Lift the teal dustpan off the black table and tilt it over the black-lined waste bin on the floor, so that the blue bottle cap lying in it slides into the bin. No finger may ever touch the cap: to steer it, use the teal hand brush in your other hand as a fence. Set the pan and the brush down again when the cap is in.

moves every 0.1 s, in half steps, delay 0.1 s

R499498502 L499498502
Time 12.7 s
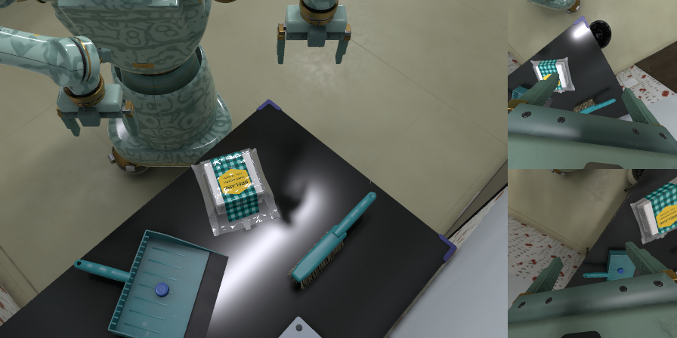C562 R427709383499600500600501501110e358654406 L532694418500600500600500501110e546640488

R500506500 L500506500e489494499
R501524498e500520491 L499522497e493512496
R499540497502500501500e498534486 L500538496e506544492
R501544498e495538484 L502546496e513562493
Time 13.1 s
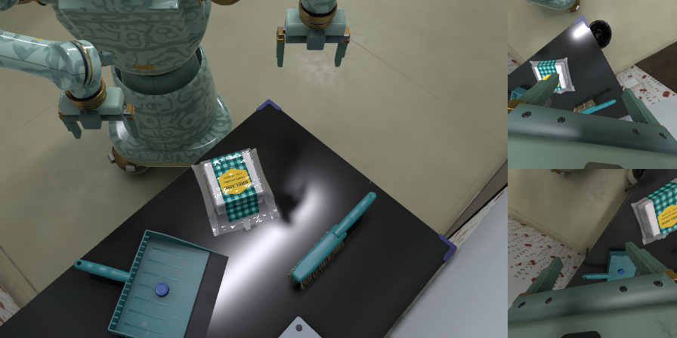C562 R427712383499600501600501501110e358656405 L532697417500600500600500501110e545640488

R501536503e495536484 L504542497501500498500e527584487
R500520504498500499500e494524490 L501528498e523568485
R500504504 Le512530490
R498494504498500499500 L499500502
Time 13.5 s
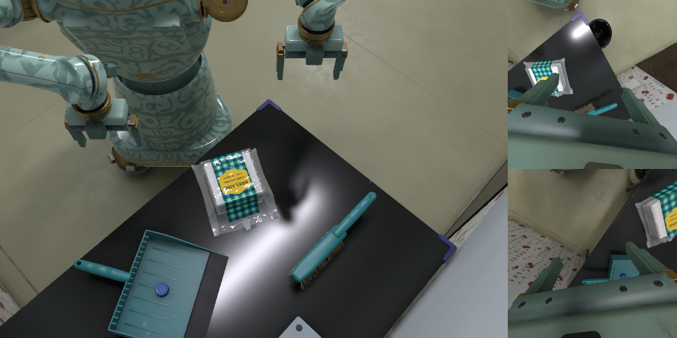C562 R427719383499600501600501501110e357663402 L532706416501600501600499501110e550655486

hold
hold
hold
R499504497503504499460 L501502498502502501460
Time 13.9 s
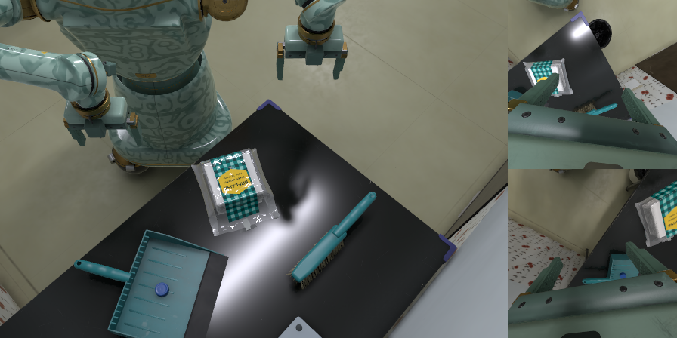C562 R426719383500600500600500501110e356662402 L532705416501600501600499501110e550655485

R499506493507508499500 L504504496502504501500
R497514483512516499500 L509512487502506501500
R497518476516522499500 L514516480500510500500
R495524470519526498500 L517520475502512501500
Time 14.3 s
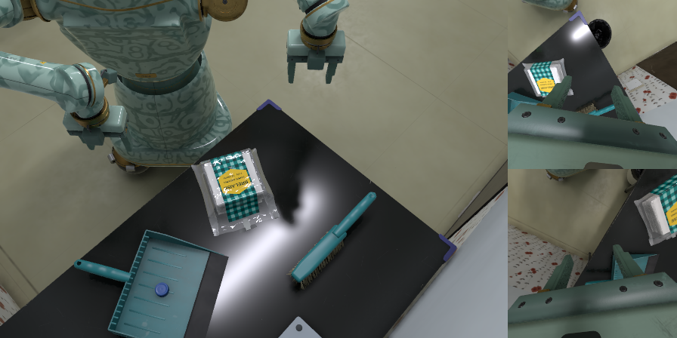C562 R426721380500600506600500492070e357664401 L534707414500600502600500498070e551656483

R493524470521530497500 L518522473502512501500
R494524468522530496500 L519526471502512501500
R496522469521530493500 L520526470503514499500
R496522469520530492500 L521526468503514499500
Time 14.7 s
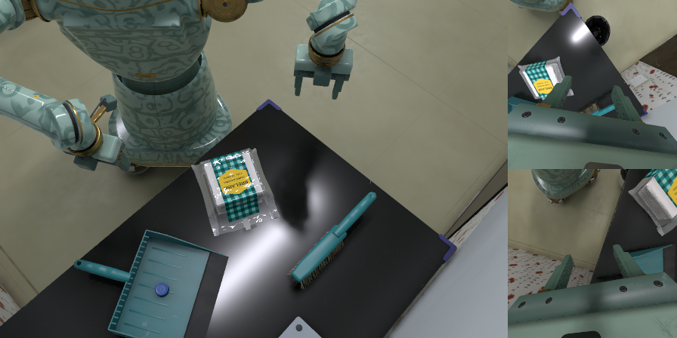C562 R425726374506597522596501472070e359671398 L538712408500600504599500488070e555660477

R494522468520532492500 L521526468503512499500e514528464
R496520469518530491500 L520526470500512500500
R496520469519530489500 L520524470501514498500
R496518469518530487500 L520522470503514499500
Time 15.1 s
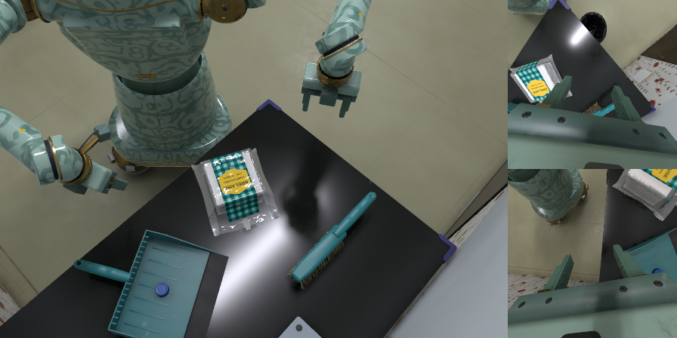C562 R425730367518593533587500451070e359679396 L542718401501600506598501478070e557666469

R496518469518530487500 L518524469503512499500
R496518469516530486500 L520526470501512498500
R497518470516530486500 L520524470501514498500
R496518469514530485500 L520522470501514498500
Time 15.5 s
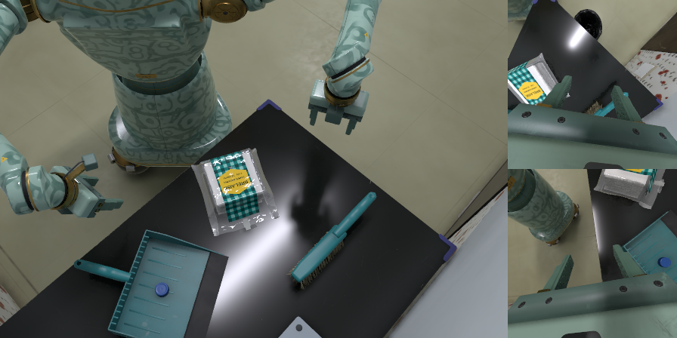C562 R424734360535585539574500433070e358687394 L546724394502600508595500469070e558668462

R497516467515532483500 L520522470502512501500
R497514467513532482500 L520522470502512501500
R496514469512530481500 L520522470501514498500
R494514468510530480500 L520522470501514498500
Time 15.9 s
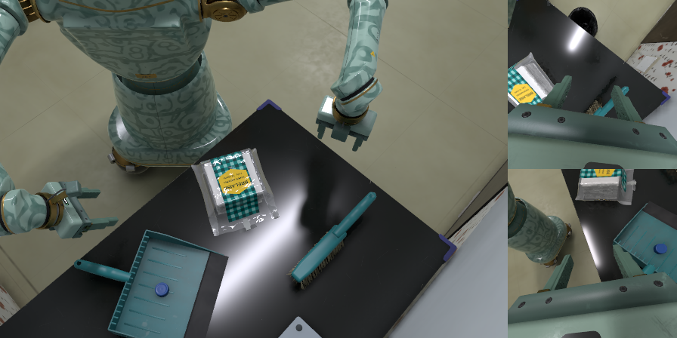C562 R423738353554575538557500418070e355695393 L551728388503599510592501460070e557669455

R494514468510530480500 L520520470501512498500
R497514467510530480500 L518520469501512498500
R495512466508530479500 L520522470501512498500
R494512468506532479500 L520520470501514498500
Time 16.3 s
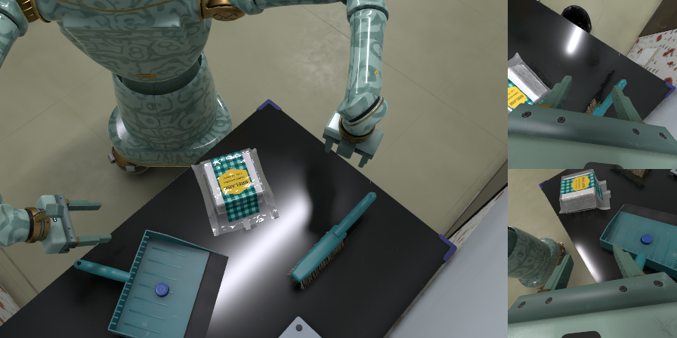C562 R422741345571563529538501407070e351702394 L555733381505599511587501451070e555669448

R494512468506532479500 L520520470501514498500
R494510468504530479500 L519518471501514498500
R492510467502530479500 L521520472501512498500
R490510466500530478500 L520520470501512498500
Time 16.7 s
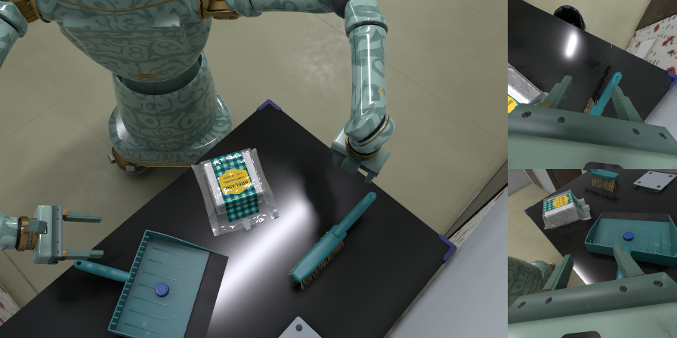C562 R421743338585550514516500401070e345710396 L559738374507599512582501442070e552671440

R489510468500530478500 L520520470502514496500
R489510468500532478500 L520518470502514496500
R489508468498532477500 L519518471501512498500
R488506470497528479500 L518516473501512498500
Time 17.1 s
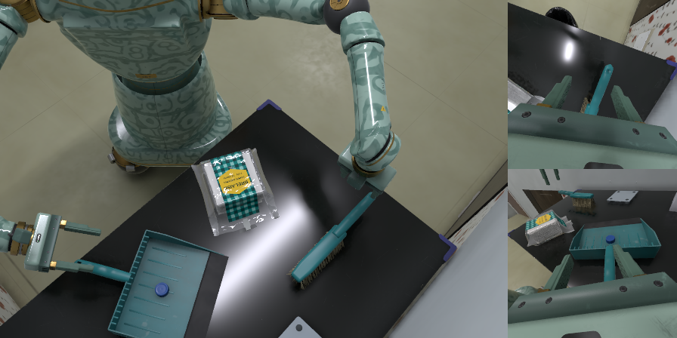C562 R419746331593536493493500400070e339719400 L563742367510599513576501435070e549673432

R488506474496524480500 L517514475501512498500
R492504480498520486500 L513510482501508498500
R495502488498514490500 L507506490
L504502497498502499500
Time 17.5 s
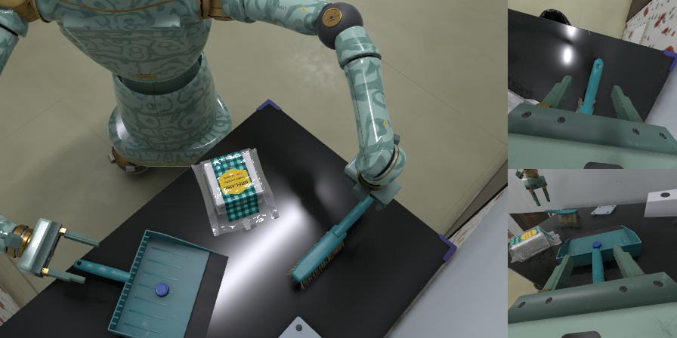C562 R417747325595524478477501403070e336727404 L566745363512598514571501430070e545677425

hold
L500498500
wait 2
L499498502
hold
R501496503
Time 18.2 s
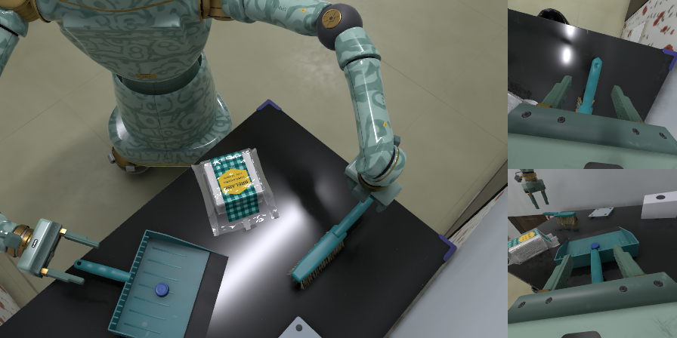C562 R417747325594523476475500403070e336728405 L567745362512598513571501429070e545677425

hold
hold
hold
R506508501 L500512500499500502500
R512520499 L501530498496500504500
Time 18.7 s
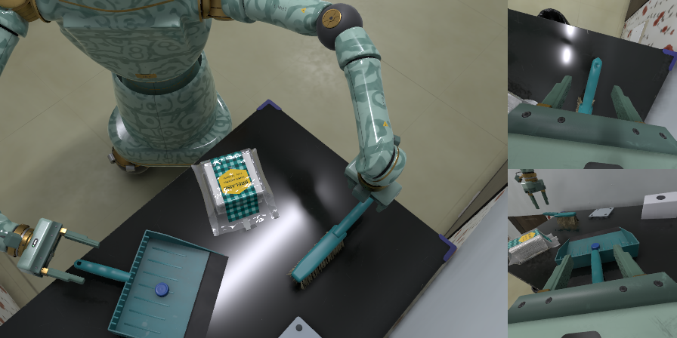C562 R417747325594523476475500403070e336728405 L567745362512598513571501429070e545677425

R519538498 L502554496496500504500
R521548497 L502568496496500504500
R519550498 L501566498
R513544497 L501554503
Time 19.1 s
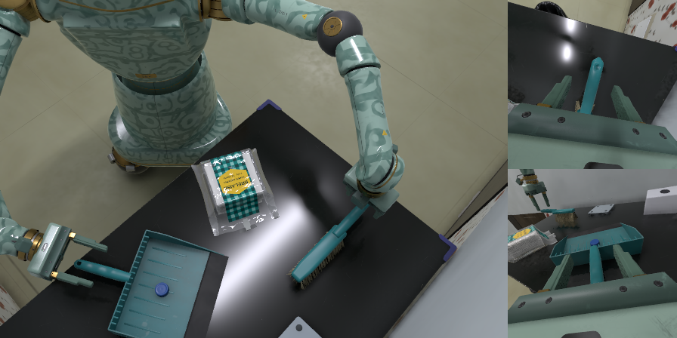C562 R420754325595522476476500403070e341731404 L567756361509599510571501429070e546682424

R507530499 L501536503
R504518500 L501522503
R502508501 L499510502
L499502502
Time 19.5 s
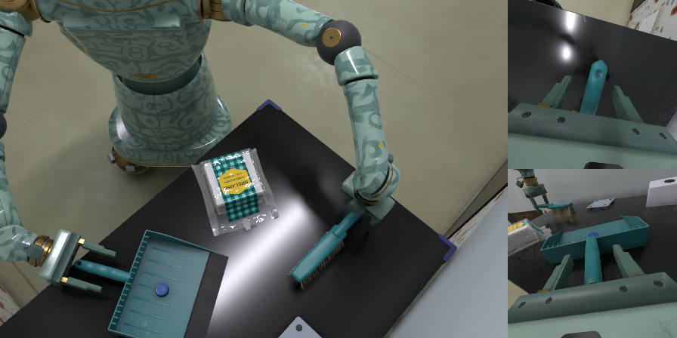C562 R422761324595522476475500403070e346734404 L567765361509599510570501429070e546686423

hold
R500498500500500500460 L500496500500500500460
R500498500500500500460 L500498500500500500460
R499496502500500500460 L499498502500500500460
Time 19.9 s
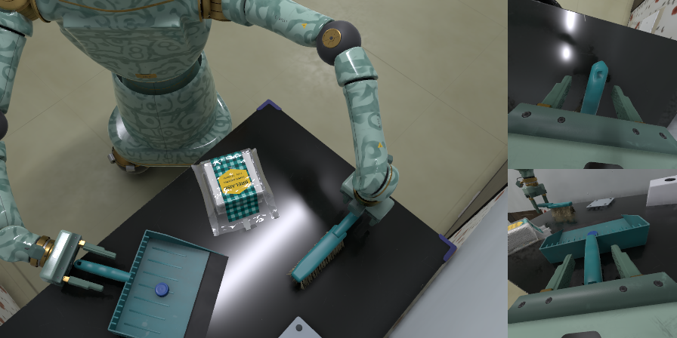C562 R423762324594522476475500403049e346734404 L567765362509599510570501429061e546686423

R499498502500500500470 L499498502500500500469
hold
hold
R499496502
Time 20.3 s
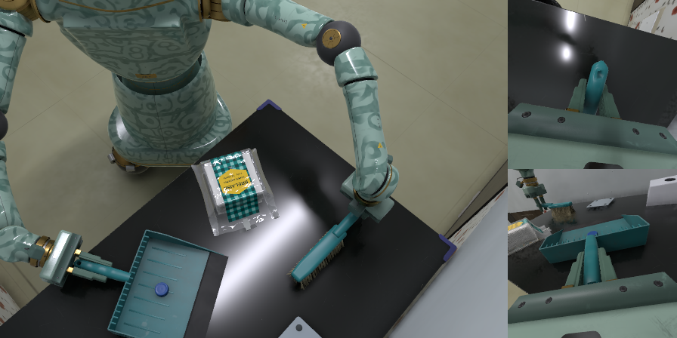C562 R423762324594522476475500403022e346734404 L567765362509599510570501429021e546686423

R499490502 L500492500
R500484500 L500484500
R502468501498500495500 L500472500
R501454503496500489500 L499462502
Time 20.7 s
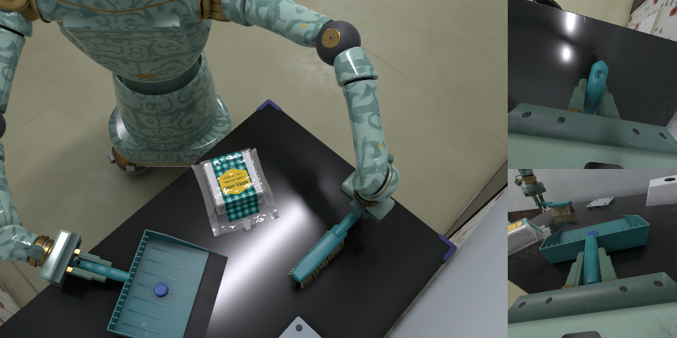C562 R423760324594524476475500403022e345734404 L567763361509599511570501429021e546686422

R499444502495500484500 L499452502496500503500
R499442502496500482500 L499450502
R501454503496500485500 L499462502
R501468503 L499474502
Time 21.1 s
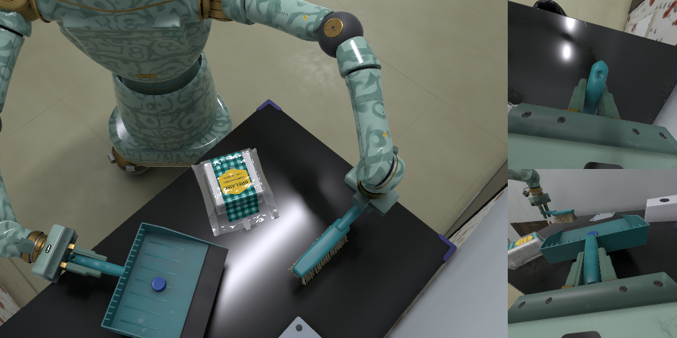C562 R423750324596514476475500403022e343733404 L567754361509599510570501429021e547682424

R501484503498500495500
hold
hold
R500496500
